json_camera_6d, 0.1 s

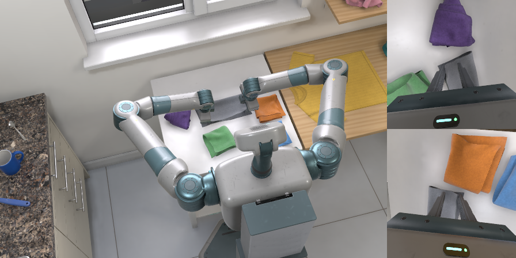R 254 -108 2076, 2 27 96, 29 92 -26, 40. L 48 -55 2063, 1 27 96, -10 -96 27, 40. Base. Camera 2536, -8 -52 -85
{"right": {"position": [0.254, -0.108, 2.076], "rotation": [0.955, -0.290, 0.057, 0.295, 0.919, -0.260], "gripper": 0.040}, "left": {"position": [0.048, -0.055, 2.063], "rotation": [-0.995, 0.097, -0.020, -0.099, -0.957, 0.272], "gripper": 0.040}, "base": [0.000, 0.000, 0.000]}

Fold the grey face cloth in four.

{"right": {"position": [0.255, -0.108, 2.074], "rotation": [0.955, -0.291, 0.057, 0.295, 0.920, -0.258], "gripper": 0.040}, "left": {"position": [0.049, -0.054, 2.061], "rotation": [-0.995, 0.096, -0.020, -0.098, -0.958, 0.270], "gripper": 0.040}, "base": [0.000, 0.000, 0.000]}
